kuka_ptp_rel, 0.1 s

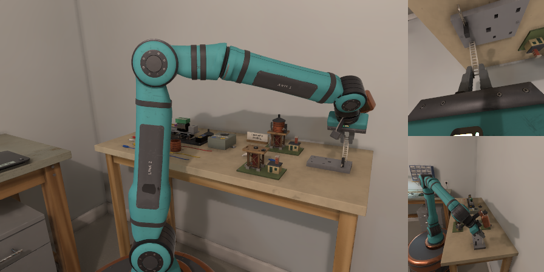R joints 43 1 105 38 56 -72, 636 -379 101, 61 14 -78, -22 98 0, 15. Camera -340 -675 396, 67 69 -28, 71 -70 -3

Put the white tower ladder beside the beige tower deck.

PTP_REL {A1 -0.20, A2 -0.80, A3 -0.64, A4 -1.12, A5 0.02, A6 2.93}
GRIP(0.2)
